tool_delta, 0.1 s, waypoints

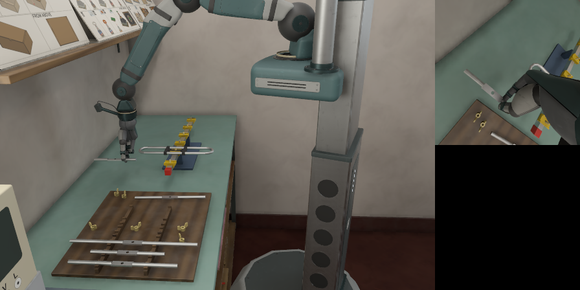R -336 514 1135, -8 80 -60, 10 60 79, 0, tips 15 38 124, 16 58 125, 6 44 63. Base. Camera 623, -1 39 92, 100 3 0

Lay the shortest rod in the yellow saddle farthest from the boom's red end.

R525597425500496496501t501508497i501492497m500500500 B500500500
